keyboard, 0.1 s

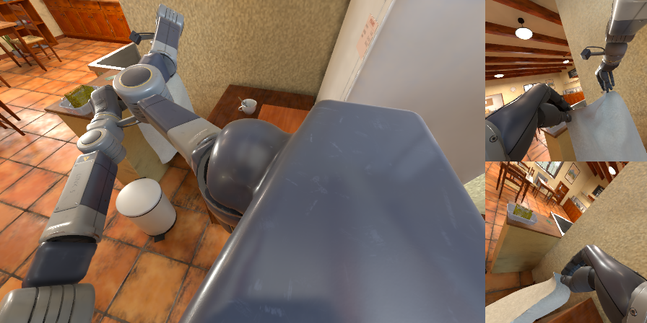R -319 311 768, -15 97 21, -58 -26 77, 0, tips 12 42 124, 17 56 125, 3 54 125, -12 48 122, -27 50 109. L -360 311 508, -8 56 83, 45 76 -47, 0, tips 11 -42 125, 22 -52 126, 4 -53 128, -12 -47 122, -28 -48 110. Camera 619, 0 76 64, 100 0 0

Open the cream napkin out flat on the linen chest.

-
